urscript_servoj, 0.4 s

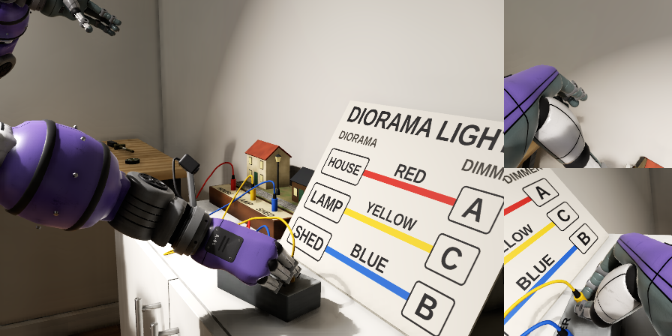R joints 93 88 -89 89 9 -27 161, 555 -587 859, 78 19 -60, 24 -97 0, 0, tips 16 36 124, 16 56 125, 6 45 63, -10 43 56. L joints 121 50 -45 130 54 -101 119, 517 139 1211, 59 -54 -60, -74 -66 -13, 96, tips 15 12 123, 21 -106 124, 4 -106 125, -13 -107 122. Torso joints 355. Base. Camera 163 -1159 1159, 49 84 -22, 86 -51 0
servoj([1.6266, 1.5321, -1.5587, 1.5570, 0.1513, -0.4768, 2.8127]) # right
rq_move(255) # right
set_thumb([0.016, 0.036, 0.124]) # right
set_index([0.016, 0.056, 0.125]) # right
set_middle([0.006, 0.045, 0.063]) # right
set_ring([-0.010, 0.043, 0.056]) # right
servoj([2.1154, 0.8721, -0.7926, 2.2773, 0.9361, -1.7575, 2.0739]) # left
rq_move(0) # left
set_thumb([0.015, 0.012, 0.123]) # left
set_index([0.021, -0.106, 0.124]) # left
set_middle([0.004, -0.106, 0.125]) # left
set_ring([-0.013, -0.107, 0.122]) # left
set_torso([0.355])
set_base([0.000, 0.000, 0.0000])

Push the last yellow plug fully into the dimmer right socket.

servoj([1.6119, 1.5135, -1.5635, 1.5337, 0.1244, -0.4683, 2.8439]) # right
set_thumb([0.019, 0.062, 0.113]) # right
set_index([0.021, 0.032, 0.113]) # right
servoj([2.1161, 0.8677, -0.7960, 2.2730, 0.9327, -1.7576, 2.0729]) # left
